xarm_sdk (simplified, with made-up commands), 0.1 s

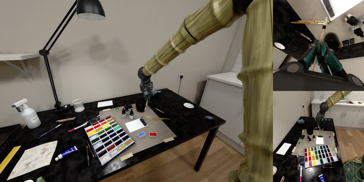R 753 -332 200, 31 -28 -91, 68 73 0, 10. Base. Camera 137 -30 561, 86 -29 -42, -32 -95 0
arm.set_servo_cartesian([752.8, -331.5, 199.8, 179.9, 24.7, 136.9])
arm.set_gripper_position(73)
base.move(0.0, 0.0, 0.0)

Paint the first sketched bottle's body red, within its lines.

arm.set_servo_cartesian([702.4, -325.4, 175.5, 180.1, 23.1, 137.0])
arm.set_gripper_position(1)
